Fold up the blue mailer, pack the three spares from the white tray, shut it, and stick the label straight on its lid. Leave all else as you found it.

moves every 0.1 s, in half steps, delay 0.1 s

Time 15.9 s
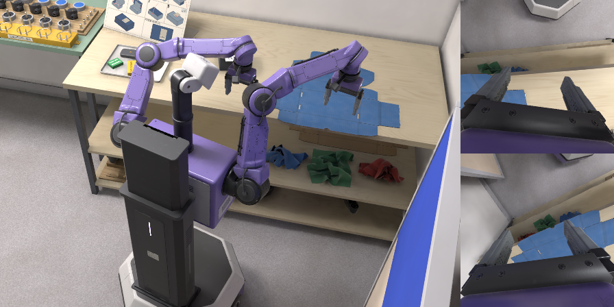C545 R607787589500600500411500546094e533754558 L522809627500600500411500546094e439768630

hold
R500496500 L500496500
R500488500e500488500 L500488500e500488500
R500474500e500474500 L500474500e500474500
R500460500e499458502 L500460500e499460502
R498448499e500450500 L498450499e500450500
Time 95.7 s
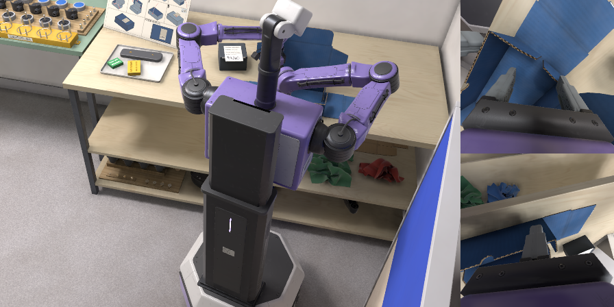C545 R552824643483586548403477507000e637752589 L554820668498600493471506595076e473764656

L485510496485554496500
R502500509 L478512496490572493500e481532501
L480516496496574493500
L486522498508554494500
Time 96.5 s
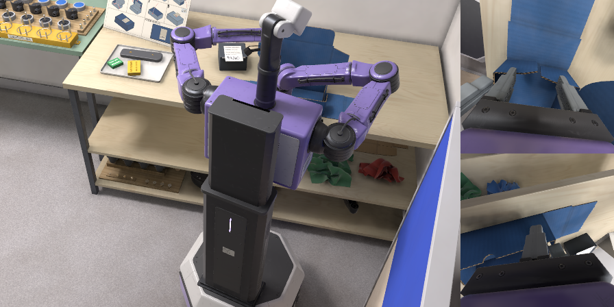C545 R555823642483587546403478507000e639752587 L550820668500600500518500598070e467768656

R590472439485502494500e569484426
R621474447481502493500e583492405 L501516498
R641478457479502494500e583506393
R651480466477502493500e576512387
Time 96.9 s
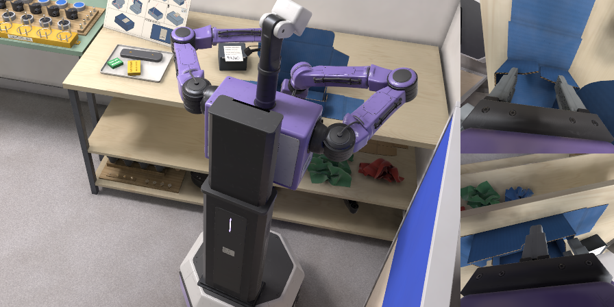C545 R570818633487591540402481510000e649750577 L550820668500600500518500598070e467768656

R653482469477504493500e564516387
R651482473479504492500e549518395
R649486480479504492500e539522407
R648496501479502492500e525522436
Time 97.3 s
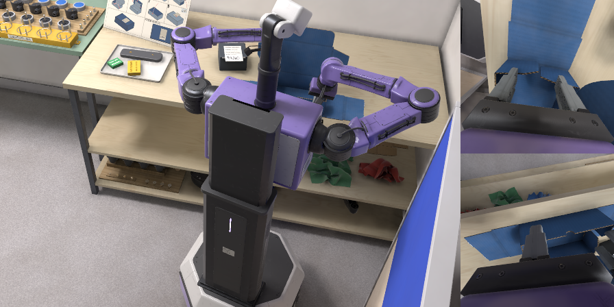C545 R597815627490595528402486514000e661753556 L550820668500600499518501598070e467768656

R645510523477502491500e513518470
R646522544477502491500e504516501
R644528556477502491500e497512526
R643532560479504492500e493512540
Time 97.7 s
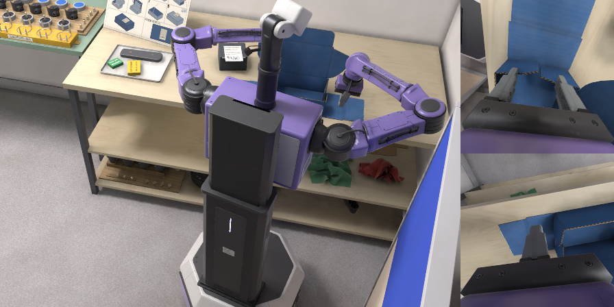C545 R623816631495599516402492516000e665756548 L550820668500600499518501598070e467768656

R641534561479504492500e490514551
R632540561481504493500
R618546561485502494500
R583554553489500495500
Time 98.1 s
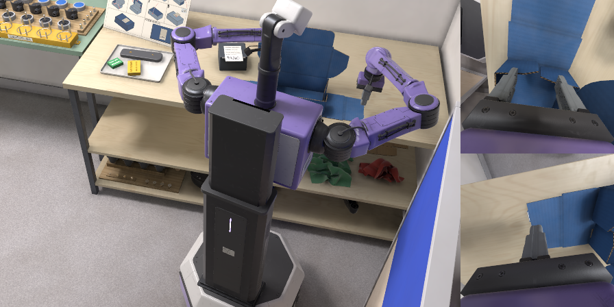C545 R647822642498600503402498519000e663759556 L550820668500600500518500598070e467768656

R549554541
R520540524
hold
R503506505
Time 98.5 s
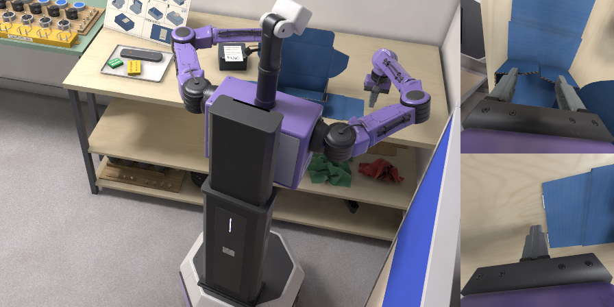C545 R656830648500600500402500518000e660763565 L550820668500600500518501598070e467768656

hold
hold
R502514499500502500500
R503528497500504500500
R501536496
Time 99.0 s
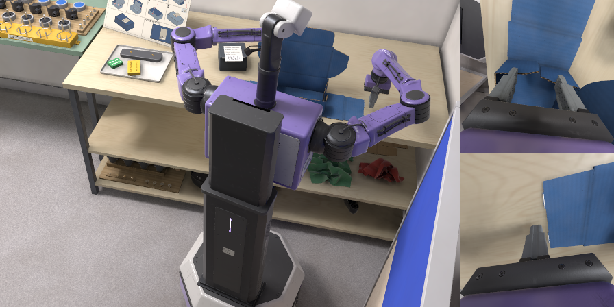C545 R656831648500600500402500519000e660763565 L550820668500600499518501598070e467768656

R498534499e502518499
R493528502
R491524502
R484514506
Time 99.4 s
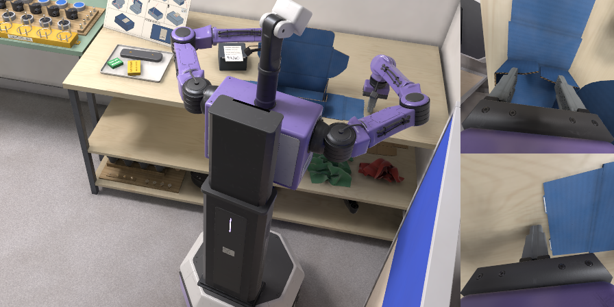C545 R655837648500600500402500520000e660766566 L550820668500600499518501598070e467768656

R480508505
R482504505
R489500503
R495488503
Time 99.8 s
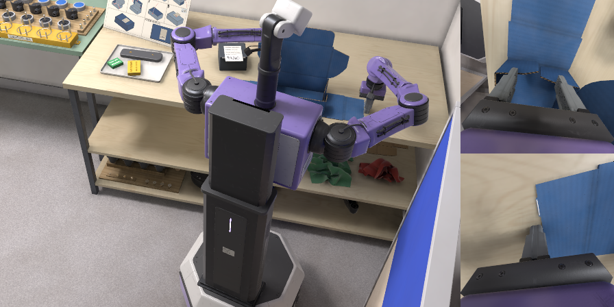C545 R653838648500600500402500520000e660766567 L550820668500600500518501598070e467768656

R495470503501500504500
R488450505505500526500
R479438507510500551500e515508471
R473444507511500562500e515522475
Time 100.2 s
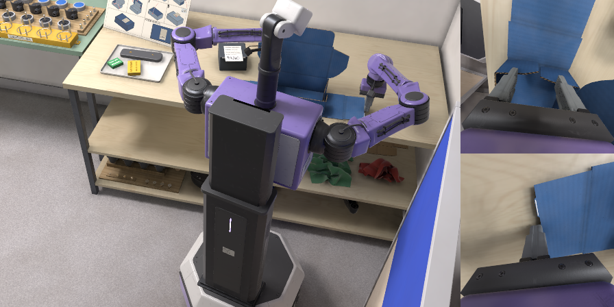C545 R652834648496600501402496520000e660764566 L550820668500600500518501598070e467768656

R471456506513498558500
R471466508510498551500
R469474508510500551500
R464504508510500559500
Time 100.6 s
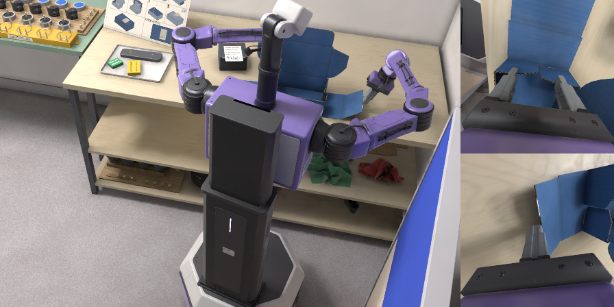C545 R647825649459591508411458518000e662768561 L550820668500600500518501598070e467768656

R462534510512500566500
R462558510512500560500
R458560509508500544510
R455524512504500524509 L501518504
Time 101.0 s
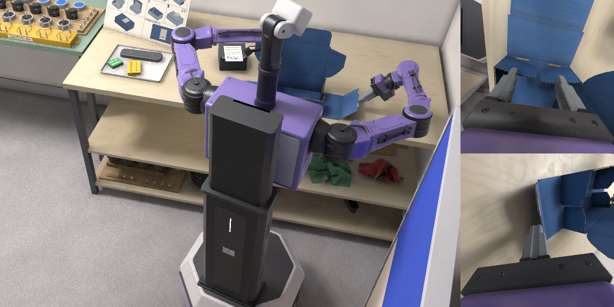C545 R643827650432572514429431514000e663775562 L550820667499600499519501598072e467768656

R461472512501502511518e502502499
R459444511 L500516506502500499500
R449448512500500500538
R440460514
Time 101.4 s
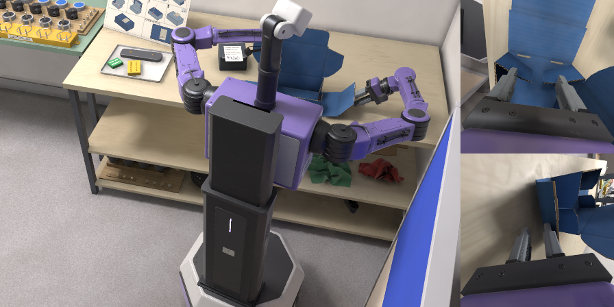C545 R634825652425564515437424513042e663777562 L550820667500600499519501598072e467769655

R435474517500500500510 L500516506
R429488517499500498500
R426496518498500493500
R420496519496498484504e490486522
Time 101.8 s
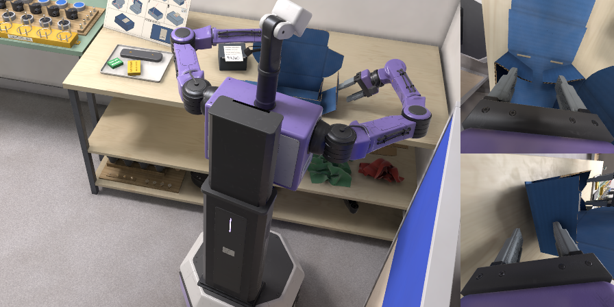C545 R625821654426565516436424513056e662775562 L550820667500600500519501598073e467769655

R414498517496498478500
R427498516496498476500
R444500513496500478500
R466508511501500473500
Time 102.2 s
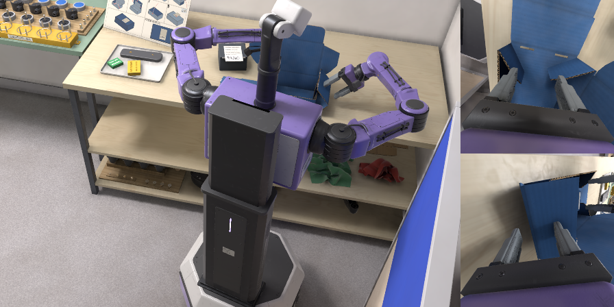C545 R611819656433573514429431514060e660771566 L550820667500600499519501598071e467769656

R483514510508500465500
R497518510512502458500
R501520511515502456497
R502520513515504456500e492472506
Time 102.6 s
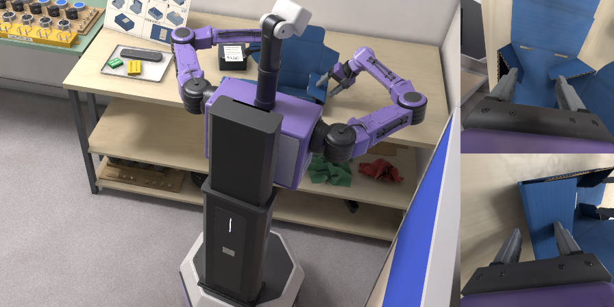C545 R607821658449584517417446513060e658766569 L550820667500600500519500598071e467769656

R502520513514506458494e489472509
R504530514515508456500
R510544517515510454494
R510556522513512454500 L500516506
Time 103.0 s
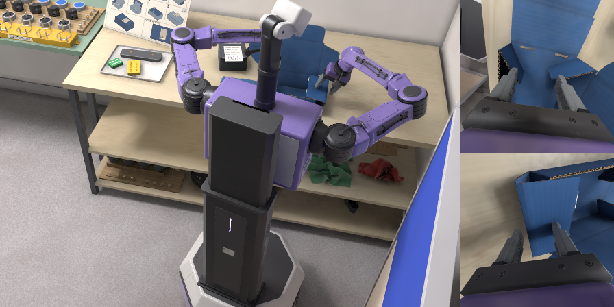C545 R607820659471592528406467512055e657759569 L550820667500600500519500598070e467769656

R516568525511514453493
R505510512497500503500 L504510514498500501500 B500500500
R505510512498500499504
L503508511
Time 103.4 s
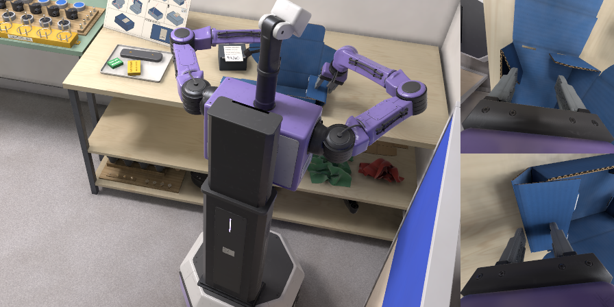C545 R606819659480592533404475512047e656756569 L550820666501600499518501598071e467769656

hold
hold
L499490504502500499505
L492476506
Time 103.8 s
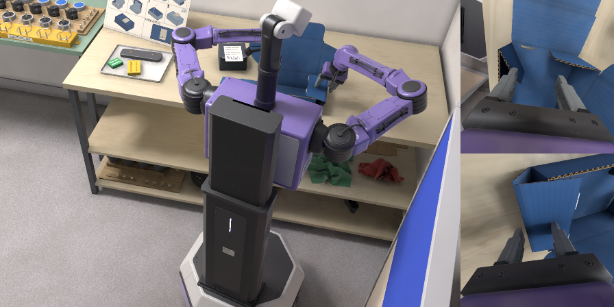C545 R607819660480592533404475512051e656755569 L550820667500600498518502598071e468768656

L465472521504502499500
L441480533507502498500
L447492533
L472498519
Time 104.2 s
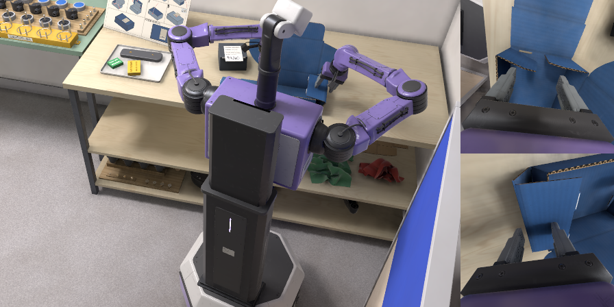C545 R607819660480592533404475512051e656755569 L545816670500600500519500598076e463766654

hold
hold
hold
hold
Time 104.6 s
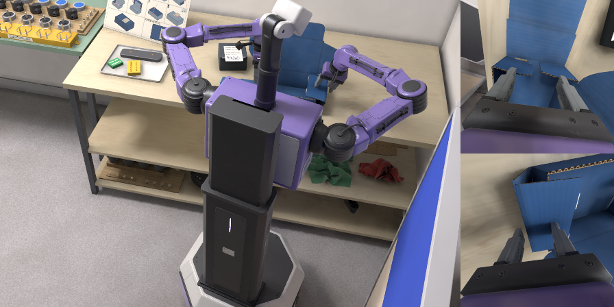C545 R607819660480592533404475512051e656755569 L542816672501600502519498598076e459766653

hold
hold
L501504502
Le502506501
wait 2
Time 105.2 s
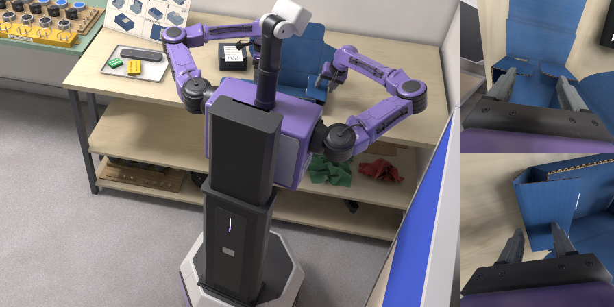C545 R607819660480592533404475512051e656755569 L542816672501600502519498598076e459767653

hold
hold
L504510501498502501504
L506518502
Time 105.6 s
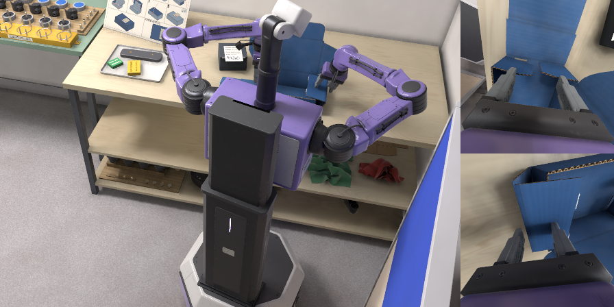C545 R607819660481592533404475512051e656756569 L542816672501600502519498598077e459767653

L504524501498500501500
L501522502
L499518502
L500520500499500502496
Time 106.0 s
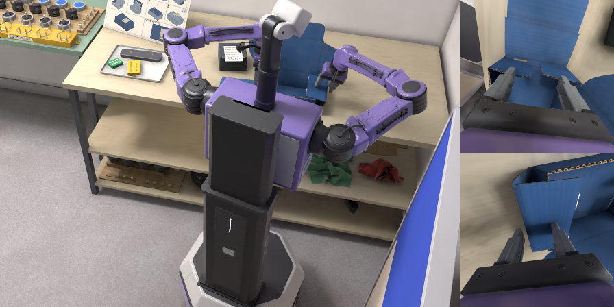C545 R607819660481592533404476512051e656756569 L542819672500600501519499598079e460768654

L500526500498500501500
L500528500498500501494
L500530500
R499510502497500503503
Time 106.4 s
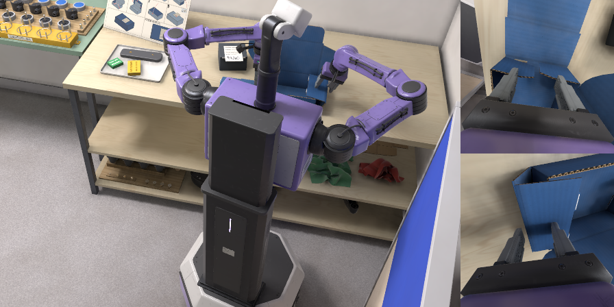C545 R607819660481592533404476512051e656756569 L542820672500600501519499598069e461768654

R499508502485498516500
R495506503472496532500
R495502503463492543500
R493498504465492550506
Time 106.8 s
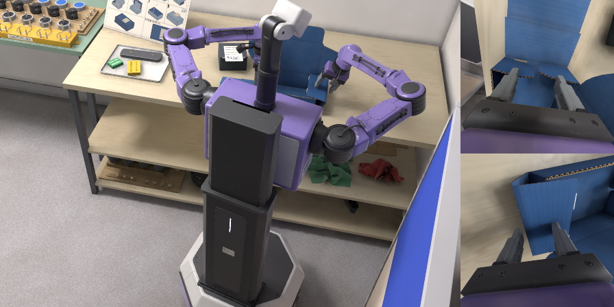C545 R606820660466592521408463514054e655759571 L542820672500600501519499598067e461768654

R484498504480492557500
R477498508496496559506
R468498510505500549500
R465494513505502533506e507538498
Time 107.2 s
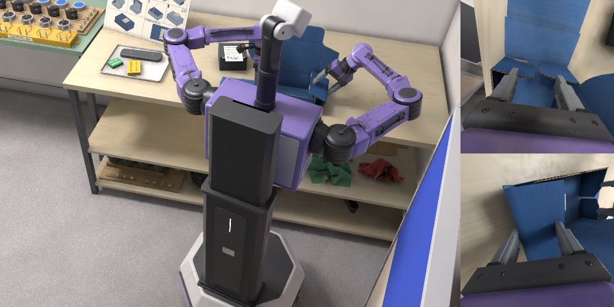C545 R603819660440579512423438515066e656765573 L542820672500600501519499598067e461768654

R463496512503500518500 Le498518501
R468500510
R475504507
R481504507
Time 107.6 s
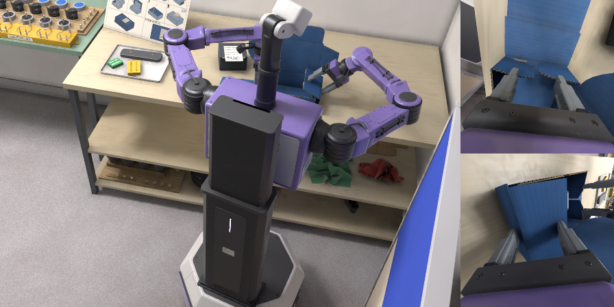C545 R598818661432572514430430513072e656770573 L543820672500600501519499598068e461769654

hold
hold
hold
R503506505498500493488
R505512505497500482500
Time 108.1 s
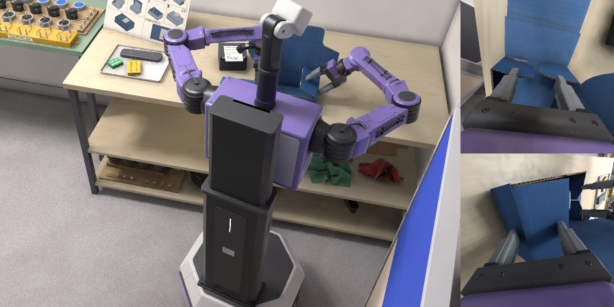C545 R596818661432572514430430513072e656770574 L543820672500600501519499598068e461769654

R502516507500500471500
R500518508506500464500e490468507
R499518510512502460500e490466507
R501518513514504458497e491466504
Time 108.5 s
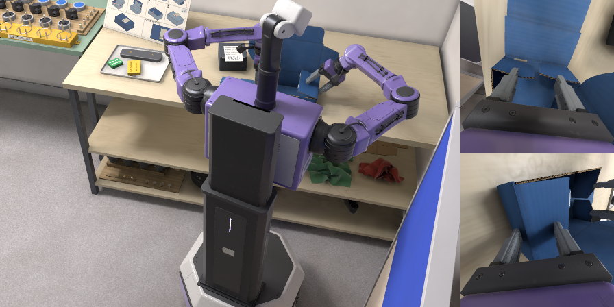C545 R597820662446582515418444513060e654764576 L543820672500600501519499598067e461770654

R501520513515506456500
R502522513515506456496
R506522514517508457500
R506524516518508457496
